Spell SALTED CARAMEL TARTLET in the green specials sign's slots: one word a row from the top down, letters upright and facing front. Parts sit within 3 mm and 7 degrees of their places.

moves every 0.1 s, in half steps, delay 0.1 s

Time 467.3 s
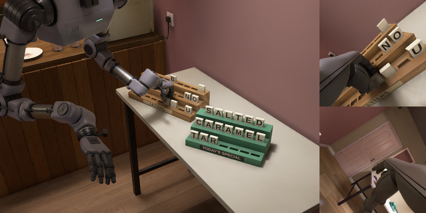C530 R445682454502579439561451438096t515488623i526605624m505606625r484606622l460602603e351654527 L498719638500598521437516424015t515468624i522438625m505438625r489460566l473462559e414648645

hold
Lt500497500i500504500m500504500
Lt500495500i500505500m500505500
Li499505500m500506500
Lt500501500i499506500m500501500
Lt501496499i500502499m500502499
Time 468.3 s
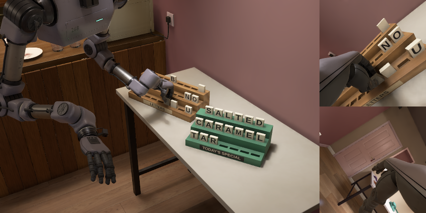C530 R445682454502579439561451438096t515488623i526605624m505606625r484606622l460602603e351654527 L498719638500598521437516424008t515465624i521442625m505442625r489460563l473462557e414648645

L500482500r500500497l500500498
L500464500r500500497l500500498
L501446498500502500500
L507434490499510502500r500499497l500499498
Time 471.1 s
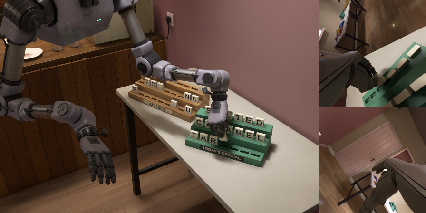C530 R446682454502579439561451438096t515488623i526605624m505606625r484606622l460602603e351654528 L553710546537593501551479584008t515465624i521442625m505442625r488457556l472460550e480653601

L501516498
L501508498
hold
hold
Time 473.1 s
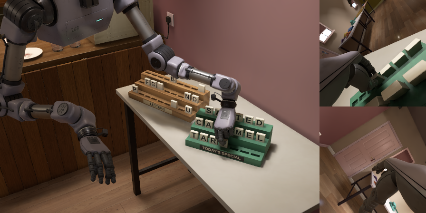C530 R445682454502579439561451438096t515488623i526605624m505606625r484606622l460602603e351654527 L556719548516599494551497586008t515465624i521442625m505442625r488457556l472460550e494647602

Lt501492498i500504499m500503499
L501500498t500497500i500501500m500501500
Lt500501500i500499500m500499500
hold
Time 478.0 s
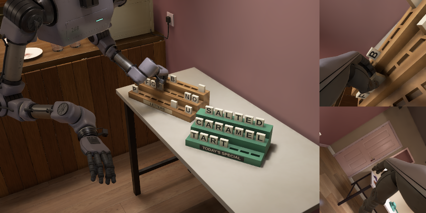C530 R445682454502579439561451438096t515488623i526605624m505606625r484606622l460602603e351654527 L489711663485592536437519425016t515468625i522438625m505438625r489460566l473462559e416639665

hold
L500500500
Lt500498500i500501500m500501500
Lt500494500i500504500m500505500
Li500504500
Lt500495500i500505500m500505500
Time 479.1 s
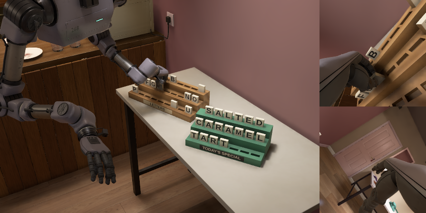C530 R445682454502579439561451438096t515488623i526605624m505606625r484606622l460602603e351654527 L489711663485592536437519425008t515464624i521441625m505441625r489460564l473462558e416639665

L500488500r500500497
L501474498l500500498
L504456495498504499500r500500497l500500498
L508440486496510500500
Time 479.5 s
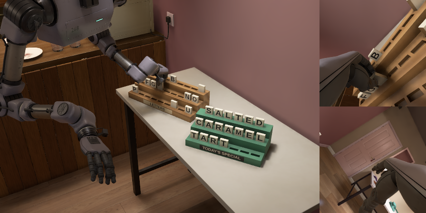C530 R445682454502579439561451438096t515488623i526605624m505606625r484606622l460602603e351654527 L490706662486592536436519425008t514464624i521441625m505441626r489460560l473462555e415638667

L518428468494522504500r500499497l500499498
L531422448489536504500
L546426422487554505500
L555436406484568506500r500499498l500499498
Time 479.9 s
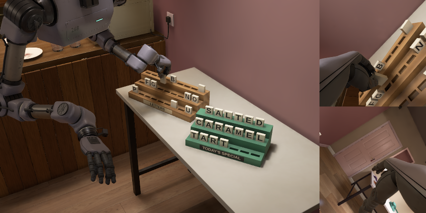C530 R446682454502579439561451438096t515488623i526605624m505606625r484606622l460602603e351654527 L496691652491594532420512442008t514464624i521441625m505441626r488459557l473461553e413635668

L563454392484578506500
L567472389485582504500
L568488386487586501500
L569496384489586500500
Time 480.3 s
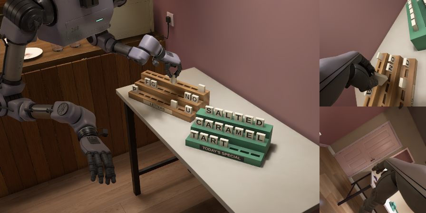C530 R445682454502579439561451438096t515488623i526605624m505606625r484606622l460602603e351654528 L510684630504597524400505494008t514464624i521441625m505441626r488458556l472461551e416641662

L567500385492584499500
L570500382494586498500
L570502382498588495500
L569502384501586492500
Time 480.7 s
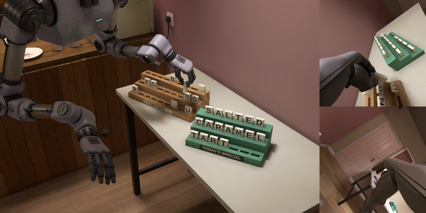C530 R445682454502579439561451438096t515488623i526605624m505606625r484606622l460602603e351654528 L524684606517597516415507551008t514464624i521441625m505441626r488458556l472461551e429649656

L569502384504586491500
L568502386507584490500
L568502386509584489500
L570504382513584486500
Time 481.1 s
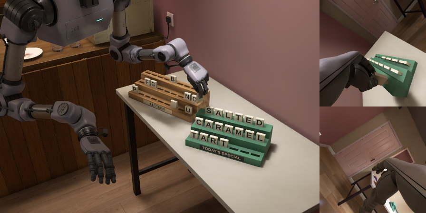C530 R445682454502579439561451438096t515488623i526605624m505606625r484606622l460602603e352654528 L538684582532595506459508591008t514464624i521441625m505441626r488458556l472461551e450657645

L569516384515582485500
L568530386518580484500
L564550390521576481500
L563566392522574479500
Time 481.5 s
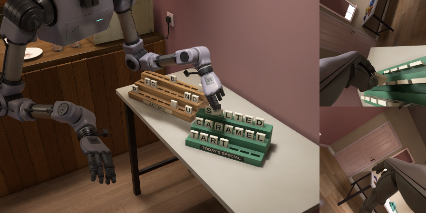C530 R446682454502579439561451438096t515488623i526605624m505606625r484606622l460602603e352654528 L553690558544590497515496599008t514464624i521441625m505441626r488458556l472461551e469659621

L550578408519562482500
L541582429518550484500
L526576455514532488500
L516568472508520492500
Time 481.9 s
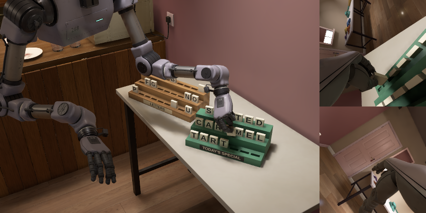C530 R446682454502579439561451438096t515488623i526605624m505606625r484606622l460602603e351654528 L562705543551585490548481586008t514464624i521441625m505441626r488458556l472461551e481653603

L507554488504510495500
L502538496
L500522500
L500512500
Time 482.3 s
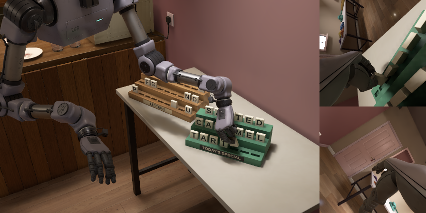C530 R445682454502579439561451438096t515488623i526605624m505606625r484606622l460602603e351654528 L563714541552584490551478583008t514464624i521441625m505441626r488458556l472461551e483652600

L502504501
hold
hold
hold
L501508503497504501500
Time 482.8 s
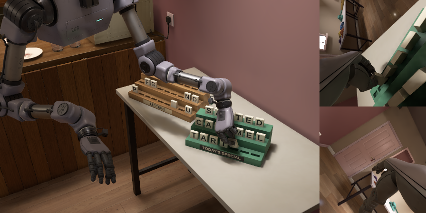C530 R445682454502579439561451438096t515488623i526605624m505606625r484606622l460602603e351654527 L563714541553584490551478583008t514464624i521441625m505441626r488458556l472461551e483652600

L501514503493506501500
L499512502
L496506500497502501500
L494504499497500503500t501490497m500506497r500499500l500499499
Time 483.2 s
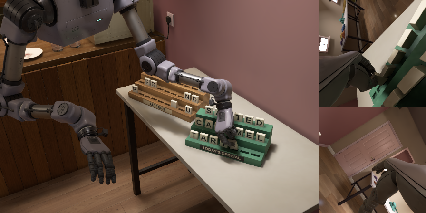C530 R445682454502579439561451438096t515488623i526605624m505606625r484606622l460602603e351654527 L563716541552584485553482583008t514464624i521441625m505441626r488458556l472461551e484652601

L497504501496500509500
L507508505492498518500
L518510508490496528500
L522512509488496532500
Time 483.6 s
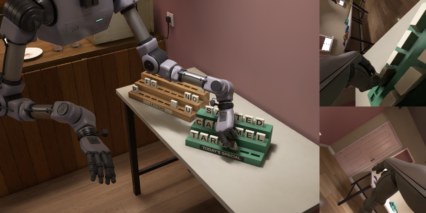C530 R446682454502579439561451438096t515488623i526605624m505606625r484606622l460602603e351654527 L564718541542589482554492584008t514464624i521441625m505441625r488457556l472460550e490649602

L520512509490496533500
L511506505493498521500
hold
hold
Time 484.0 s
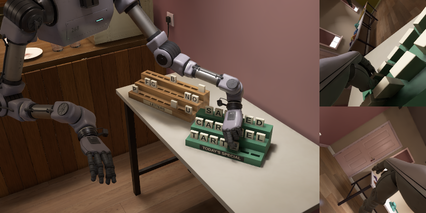C530 R446682454502579439561451438096t515488623i526605624m505606625r484606622l460602603e351654527 L566719542528593478553504585007t514464624i521441625m505442625r488457556l472460550e500643601

hold
Lt501492498i500503499m500504498
Lt500497500i500501500m500501500
Lt500501500i500499500m500499500
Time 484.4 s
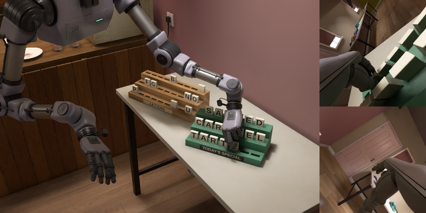C530 R445682454502579439561451438096t515488623i526605624m505606625r484606622l460602603e351654527 L566719542528593478553504585008t514465625i521441625m505442625r488457556l472460550e500643601

hold
Li500499500m500499500
Lt500501500i500499500m500499500
Lt500502500i500497500m500498500
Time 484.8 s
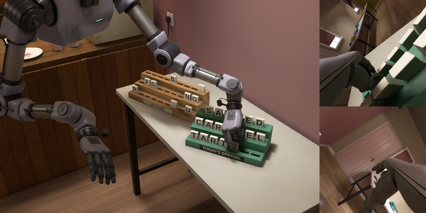C530 R445682454502579439561451438096t515488623i526605624m505606625r484606622l460602603e351654527 L566720542528593478553504585011t514466625i522440625m505440625r488457556l472460550e500643601

Li500498500
Lt500502500r500501503l500501503
Lr500501505l501502505
L500498500t501501500r500501505l501502506
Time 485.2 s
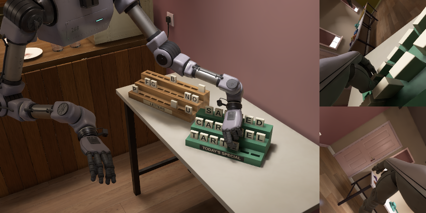C530 R445682454502579439561451438096t515488623i526605624m505606625r484606622l460602603e351654527 L566719542528593478553504585015t514468625i522438625m505438625r488458559l473461553e500643601

L499488502500498500500r500501505
L499474506499494502500
L497456518498484506500r500501503l500500502
L494438530496474509500r500501502
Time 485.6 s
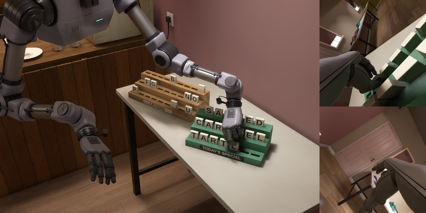C530 R446682454502579439561451438096t515488623i526605624m505606625r484606622l460602603e351654527 L566714544528594479548505587016t515469625i522438625m505438625r489459564l473462557e497646605

L488428547494460515500r500501502l500500502
L484422563492446518500
L481424581491430522500
L475432594490418524500
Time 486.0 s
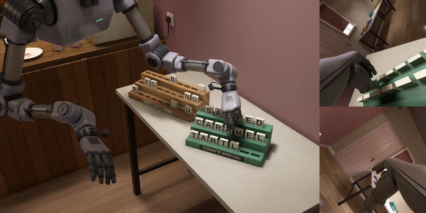C530 R446682454502579439561451438096t515488623i526605624m505606625r484606622l460602603e351654527 L563699556524596484513513598016t515469625i522438625m505438625r489460566l473462559e486653624

L475452600490410524500
L475468605490406524500
L475484605492404523500
L475494605496406520500
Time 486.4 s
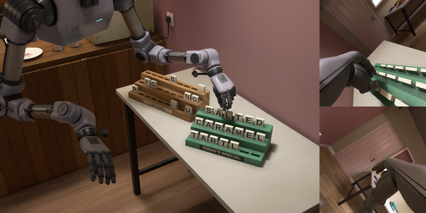C530 R445683454502579439561451438096t515488623i526605624m505606625r484606622l460602603e351654527 L557692577515598491449516585016t515469625i522438625m505438625r489460566l473462559e471654646

L475500605499404517500
L476500607502402516500
L476500607503400512500
L476500607506400511500
